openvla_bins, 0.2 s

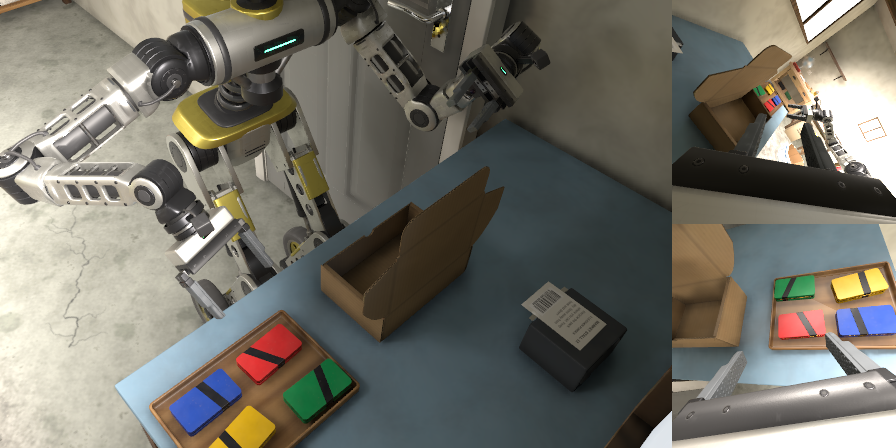R -152 99 964, 57 76 31, -57 64 -52, 110. L 224 -194 1037, -58 71 -40, -66 -70 -27, 49. Base. Camera 889, 2 -68 -74

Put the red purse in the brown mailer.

133 147 126 132 127 147 252 126 141 132 129 158 100 104 128 128 128
